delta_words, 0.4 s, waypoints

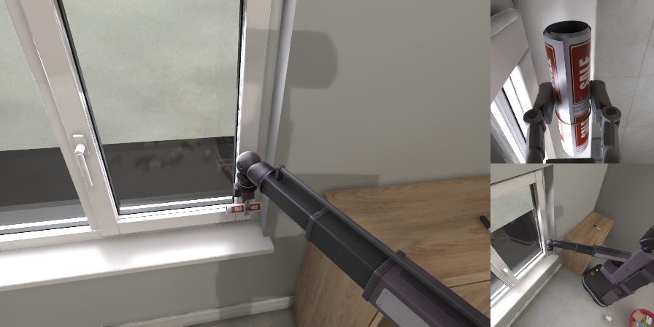R 42 773 747, 0 100 0, 20 0 -98, 30. Camera 960, 3 61 79, 100 -5 0

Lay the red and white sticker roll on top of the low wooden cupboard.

R up 85 close 4
